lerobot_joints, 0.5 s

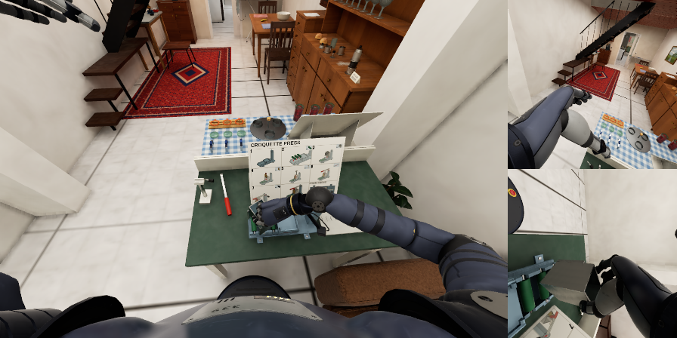R joints 30 48 -63 120 72 -42 -86, 384 -37 945, 53 36 -77, -56 83 0, 36, tips 16 13 124, 16 82 125, 7 45 63, -10 42 56, -22 42 51. L joints 92 60 -34 121 64 -103 102, 496 277 1471, 60 -47 -65, -70 -70 -13, 96, tips 15 12 123, 21 -106 124, 4 -106 125, -13 -107 122, -28 -104 102. Torso joints 820. Base. Head -1 52. Camera 126 -2 1525, 62 -1 -78, -2 -100 0
{"right_j1.pos": 29.7, "right_j2.pos": 47.6, "right_j3.pos": -63.3, "right_j4.pos": 120.1, "right_j5.pos": 71.8, "right_j6.pos": -41.6, "right_j7.pos": -86.2, "right_grip.pos": 37, "right_thumb_x.pos": 15.9, "right_thumb_y.pos": 12.7, "right_thumb_z.pos": 124.5, "right_index_x.pos": 15.9, "right_index_y.pos": 81.9, "right_index_z.pos": 125.5, "right_middle_x.pos": 6.5, "right_middle_y.pos": 44.9, "right_middle_z.pos": 62.7, "right_ring_x.pos": -10.5, "right_ring_y.pos": 41.9, "right_ring_z.pos": 56.1, "right_little_x.pos": -21.7, "right_little_y.pos": 41.5, "right_little_z.pos": 51.2, "left_j1.pos": 91.9, "left_j2.pos": 60.0, "left_j3.pos": -34.4, "left_j4.pos": 121.0, "left_j5.pos": 63.7, "left_j6.pos": -102.6, "left_j7.pos": 101.9, "left_grip.pos": 100, "left_thumb_x.pos": 15.0, "left_thumb_y.pos": 12.0, "left_thumb_z.pos": 123.1, "left_index_x.pos": 21.1, "left_index_y.pos": -105.6, "left_index_z.pos": 124.2, "left_middle_x.pos": 4.0, "left_middle_y.pos": -106.2, "left_middle_z.pos": 125.3, "left_ring_x.pos": -12.6, "left_ring_y.pos": -106.9, "left_ring_z.pos": 121.5, "left_little_x.pos": -28.2, "left_little_y.pos": -104.4, "left_little_z.pos": 102.2, "t1.pos": 820.3, "forward.pos": 0.0, "left.pos": 0.0, "turn_left.pos": 0.0, "pan.pos": -1.0, "tilt.pos": 51.6}

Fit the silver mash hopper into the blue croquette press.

{"right_j1.pos": 13.0, "right_j2.pos": 60.0, "right_j3.pos": -50.7, "right_j4.pos": 127.2, "right_j5.pos": 47.1, "right_j6.pos": -31.3, "right_j7.pos": -56.1, "right_grip.pos": 21, "right_thumb_x.pos": 16.7, "right_thumb_y.pos": 33.3, "right_thumb_z.pos": 121.1, "right_index_x.pos": 17.1, "right_index_y.pos": 62.2, "right_index_z.pos": 122.5, "right_middle_x.pos": 6.6, "right_middle_y.pos": 44.1, "right_middle_z.pos": 63.3, "right_ring_x.pos": -10.7, "right_ring_y.pos": 42.2, "right_ring_z.pos": 55.8, "right_little_x.pos": -21.1, "right_little_y.pos": 41.0, "right_little_z.pos": 51.5, "left_j1.pos": 91.9, "left_j2.pos": 60.0, "left_j3.pos": -34.4, "left_j4.pos": 121.0, "left_j5.pos": 63.7, "left_j6.pos": -102.7, "left_j7.pos": 101.9, "left_grip.pos": 100, "left_thumb_x.pos": 15.0, "left_thumb_y.pos": 11.9, "left_thumb_z.pos": 123.1, "left_index_x.pos": 21.1, "left_index_y.pos": -105.6, "left_index_z.pos": 124.2, "left_middle_x.pos": 4.0, "left_middle_y.pos": -106.2, "left_middle_z.pos": 125.3, "left_ring_x.pos": -12.6, "left_ring_y.pos": -106.9, "left_ring_z.pos": 121.5, "left_little_x.pos": -28.2, "left_little_y.pos": -104.4, "left_little_z.pos": 102.2, "t1.pos": 820.4, "forward.pos": 0.1, "left.pos": 0.0, "turn_left.pos": 0.0, "pan.pos": -1.0, "tilt.pos": 51.6}
